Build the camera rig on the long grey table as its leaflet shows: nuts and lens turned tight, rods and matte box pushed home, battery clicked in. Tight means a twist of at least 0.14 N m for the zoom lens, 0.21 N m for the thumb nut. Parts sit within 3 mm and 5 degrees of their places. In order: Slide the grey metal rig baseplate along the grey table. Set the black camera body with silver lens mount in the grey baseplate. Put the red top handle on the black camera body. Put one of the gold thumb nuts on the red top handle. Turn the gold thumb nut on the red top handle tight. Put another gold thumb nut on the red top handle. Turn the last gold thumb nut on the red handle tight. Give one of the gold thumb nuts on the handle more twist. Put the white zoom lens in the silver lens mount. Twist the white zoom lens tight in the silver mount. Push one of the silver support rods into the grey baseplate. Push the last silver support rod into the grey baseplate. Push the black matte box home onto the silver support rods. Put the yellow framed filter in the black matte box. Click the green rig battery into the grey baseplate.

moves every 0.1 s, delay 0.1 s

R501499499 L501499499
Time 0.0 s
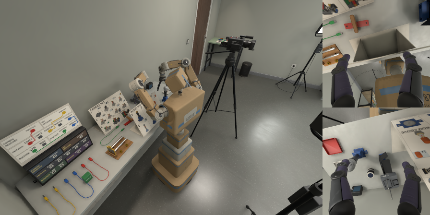C538 R510729625500600500429500430126t500426646i500574647e567654621 L455726563500600500571500570126t500575646i500426647e460651506

R501497499 L501497499
R502493499e496499504 L501493499e498496503
R502486499e495495507 L502486500e497491504
R501481500e494489506 L502480500e496485504
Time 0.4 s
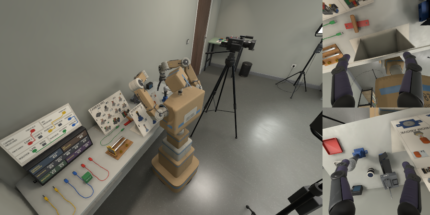C538 R510726625500600500429500430126t500426646i500574647e566653622 L455723563500600500571500570126t500575646i500426647e459649506

R501476499e494485503 L502476499e498481504
R501471499e494482501 L501471499e501478503
R502472499e495482500 L501472499e501479504
R502475499e495482501 L501475499e500480504
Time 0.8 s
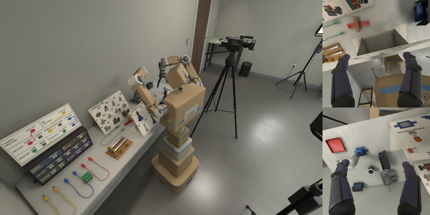C538 R510715625500600500429500430126t500426646i500574647e565646623 L455712563500600500571500570126t500575646i500426647e459641507

R502479499e496482501 L501478499e499481504
R501478500e497481500 L501477500e499480504
R501477500e497479499 L502476500e499480503
R501477499e497479498 L502477499e499480503
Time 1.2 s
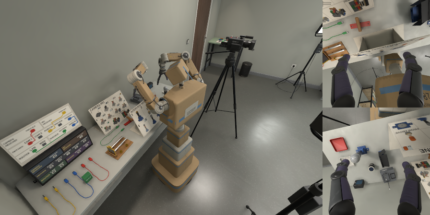C538 R510706625500600500429500430126t500426646i500574647e565637623 L455703563500600500571500570126t500575646i500426647e459632507

R501476499e498479498 L501477499e499480503
R501476499e498479499 L501477499e498480503
R502476499e498478499 L501476499e498480504
R502477499e498479499 L501476499e499481504
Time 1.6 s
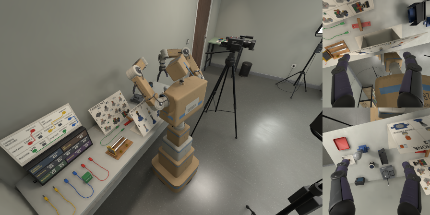C538 R510697625500600500429500430126t500426646i500574647e564628623 L455694563500600500571500570126t500575646i500426647e458624508

R502478499e498480500 L502478499e498481503
R501478499e498479499 L502478499e498481504
R501478499e498479499 L502478499e497482504
R501479499e498480501 L501479499e496483504
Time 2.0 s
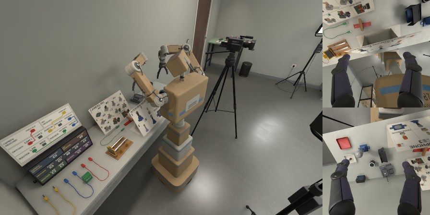C538 R510688625500600500429500430126t500426646i500574647e564619623 L455685563500600500571500570126t500575646i500426647e457616508

R502484499e498483504 L501484500e494485504
R502490500e499489503 L501490500e496491503
hold
R502499499
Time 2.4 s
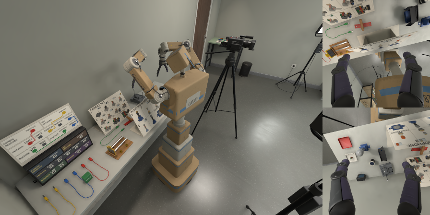C538 R510684626500600500429500430126t500426646i500574647e564614624 L455681563500600500571500570126t500575646i500426647e455611509

hold
hold
hold
B500499501
B499497507
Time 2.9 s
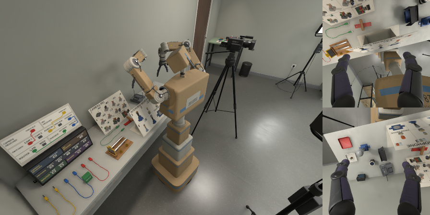C538 R510684625500600500429500430126t500426646i500574647e565614624 L455681563500600500571500570126t500575646i500426647e456611509

B498494517
B498490527
B497486536
B496482546
